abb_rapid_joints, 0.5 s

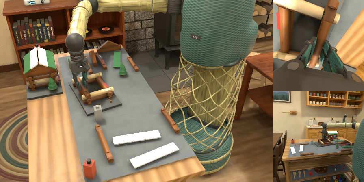R joints 91 51 87 96 90 88 -23, 793 -291 78, 0 0 -100, 93 -38 0, 22. Torso joints 602. Base. Camera 1498 678 851, -62 -53 -57, -65 76 -1
MoveAbsJ [90.6,50.8,87.0,95.5,90.2,87.6,-23.2], vmax, fine, tool0;
g_MoveTo 22.5;
Set_torso [602.1];
Set_base [0.0,0.0,0.0];

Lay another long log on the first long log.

MoveAbsJ [90.5,50.9,87.1,95.6,90.1,87.3,-23.2], vmax, fine, tool0;
g_MoveTo 34.3;
Set_base [0.1,0.0,0.0];
